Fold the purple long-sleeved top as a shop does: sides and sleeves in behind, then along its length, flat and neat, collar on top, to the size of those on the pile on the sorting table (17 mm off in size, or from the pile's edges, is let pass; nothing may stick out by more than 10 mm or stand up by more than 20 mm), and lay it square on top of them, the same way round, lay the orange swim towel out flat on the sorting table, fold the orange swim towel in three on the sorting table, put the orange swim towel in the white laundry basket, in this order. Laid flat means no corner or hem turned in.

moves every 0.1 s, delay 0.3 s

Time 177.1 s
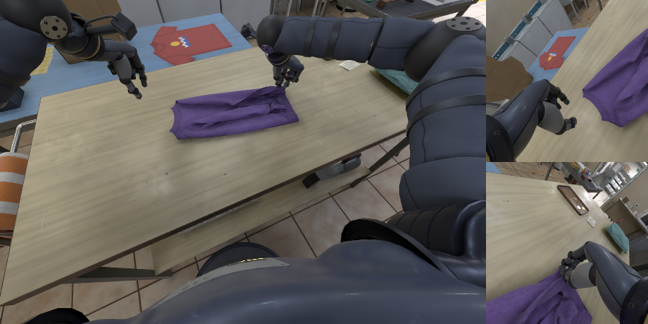C558 R535598391500600500572500569000t518546622i525553625m505553625r490542556l478542551e585539331 L436572355500600500498500400018t515476625i515430626m507456575r490460566l478461560e382555278 E485558

R499506501500494500500
R499506501500494500500
R499505501500496500500
R499504501500497500500
hold
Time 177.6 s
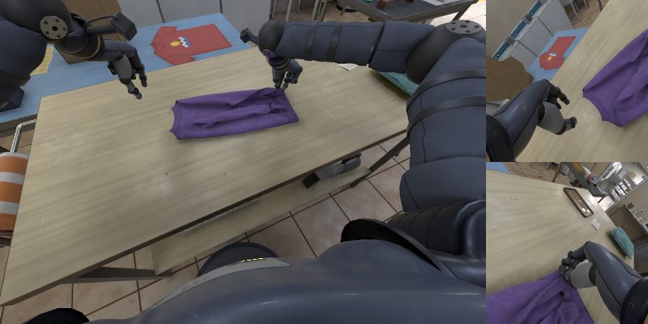C558 R534600392500600500567500574000t518546622i525553625m505553624r490542556l478542551e586540331 L436572355500600500498500400018t515476625i515430626m507456575r490460566l478461560e382555278 E485558

hold
hold
Rt501525486i495486494m500486492
Rt499509495i497496497m500497496r500498502l501499503
Rt498490501i499508500m502509500r500498507l501498507
Rt498482502i500512500m502513501r500498509l500498505
